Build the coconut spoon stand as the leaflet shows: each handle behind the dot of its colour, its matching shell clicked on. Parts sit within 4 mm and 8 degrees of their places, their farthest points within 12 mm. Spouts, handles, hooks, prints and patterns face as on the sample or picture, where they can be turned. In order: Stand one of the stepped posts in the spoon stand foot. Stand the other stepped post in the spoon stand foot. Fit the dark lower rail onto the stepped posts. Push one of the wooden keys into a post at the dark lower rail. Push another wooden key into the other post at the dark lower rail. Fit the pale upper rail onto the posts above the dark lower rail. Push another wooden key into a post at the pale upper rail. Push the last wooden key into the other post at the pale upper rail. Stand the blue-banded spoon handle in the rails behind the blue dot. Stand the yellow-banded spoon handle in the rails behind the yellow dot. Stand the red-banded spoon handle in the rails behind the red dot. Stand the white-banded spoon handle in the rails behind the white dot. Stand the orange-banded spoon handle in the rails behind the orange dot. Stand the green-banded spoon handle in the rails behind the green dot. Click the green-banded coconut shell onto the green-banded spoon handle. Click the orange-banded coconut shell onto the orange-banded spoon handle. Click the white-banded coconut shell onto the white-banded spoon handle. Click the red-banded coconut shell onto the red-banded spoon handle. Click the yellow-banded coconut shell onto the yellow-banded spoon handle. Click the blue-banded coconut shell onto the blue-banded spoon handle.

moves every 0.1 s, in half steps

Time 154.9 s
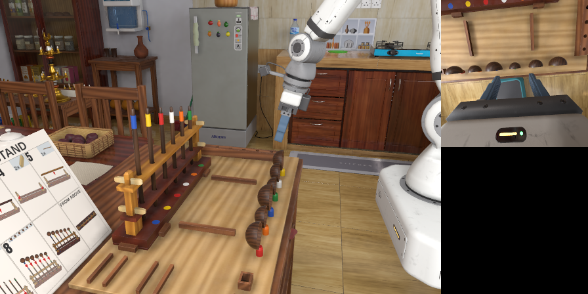C522 R538586484478597505527501596062e599458442

R500528500e501530499
R500544500e500544500
R500554500e496548504
R500556500e493548507
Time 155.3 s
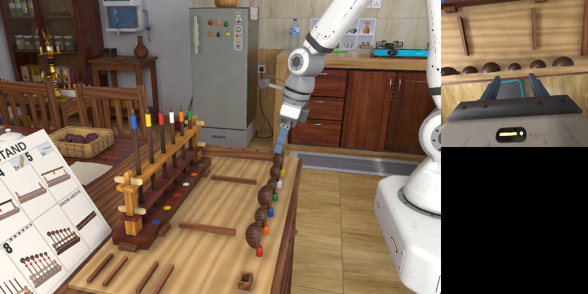C522 R538596484478597505527501596062e599465443

R500550500e496546504
R500544500e500544500
R500540500e503544497
R500542500e501544499
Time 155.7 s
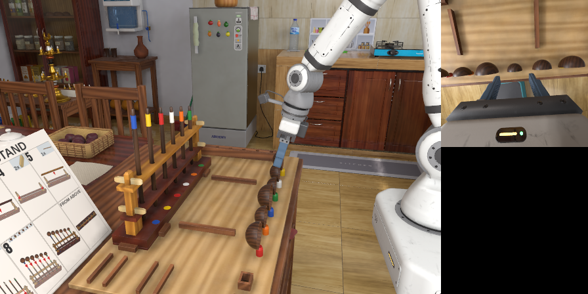C522 R537605484478597505527501596062e598475443

R500542500e501544499
R500544500e500544500
R500542500e501544499
R500536500e506542495
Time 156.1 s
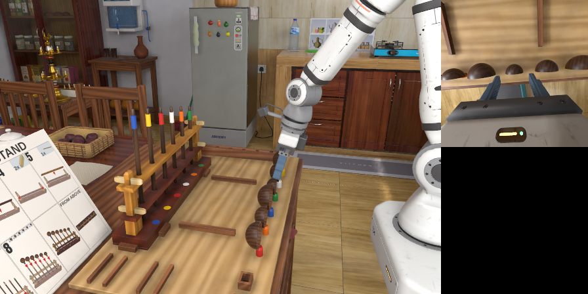C522 R537613484478597505527501596062e598484443

R500524500e509534492
hold
hold
hold
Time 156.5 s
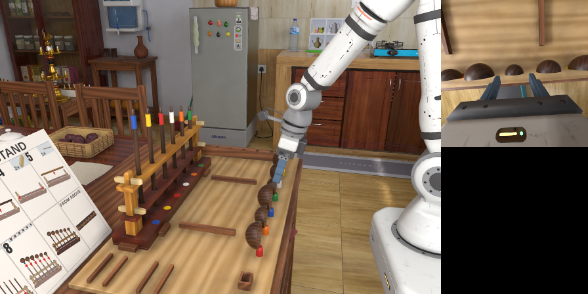C522 R537615484478597505527501596062e600488442

hold
hold
R497510500
R496520501
R491534502500500497500
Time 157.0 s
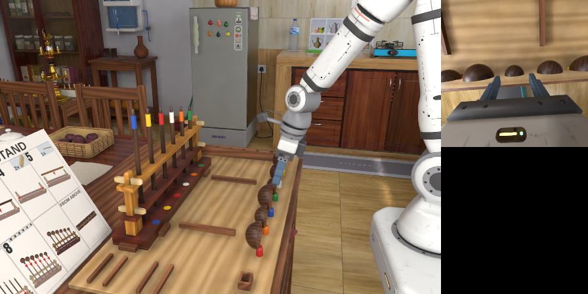C522 R537617484478597505527501596062e598488443

R489542502
R490540501
R493528501
R499514501
